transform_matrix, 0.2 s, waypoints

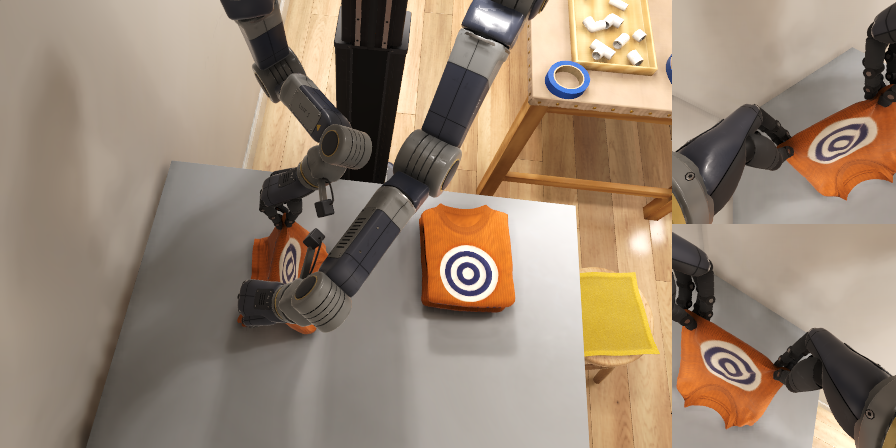R 349 -128 984, 20 -1 -98, 8 -100 3, 1, tips 17 39 125, 22 54 127, 4 56 125, -12 47 122, -28 49 109. L 508 -128 982, -13 0 -99, 0 100 0, 2, tips 15 -39 124, 21 -56 127, 5 -55 125, -12 -47 122, -28 -49 109. Base. Camera 716 38 1890, -38 -6 -92, -13 99 -1
right matrix: 0.976 0.076 0.202 0.349 0.081 -0.997 -0.014 -0.128 0.200 0.030 -0.979 0.984; gripper: 0.001; thumb: 0.017 0.039 0.125; index: 0.022 0.054 0.127; middle: 0.004 0.056 0.125; ring: -0.012 0.047 0.122; little: -0.028 0.049 0.109
left matrix: -0.992 -0.001 -0.128 0.508 -0.001 1.000 0.001 -0.128 0.128 0.001 -0.992 0.982; gripper: 0.002; thumb: 0.015 -0.039 0.124; index: 0.021 -0.056 0.127; middle: 0.005 -0.055 0.125; ring: -0.012 -0.047 0.122; little: -0.028 -0.049 0.109
base: 0.000 0.000 0.000

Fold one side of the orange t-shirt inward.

right matrix: 0.975 0.095 0.203 0.349 0.100 -0.995 -0.014 -0.129 0.201 0.034 -0.979 1.003; gripper: 0.000; thumb: 0.022 0.084 0.097; index: 0.017 0.024 0.111; middle: 0.005 0.045 0.119
left matrix: -0.991 -0.023 -0.130 0.507 -0.023 1.000 -0.001 -0.126 0.130 0.002 -0.992 1.002; gripper: 0.000; thumb: 0.022 -0.081 0.098; index: 0.019 -0.027 0.112; middle: 0.004 -0.043 0.119; ring: -0.012 -0.048 0.122; little: -0.028 -0.050 0.109
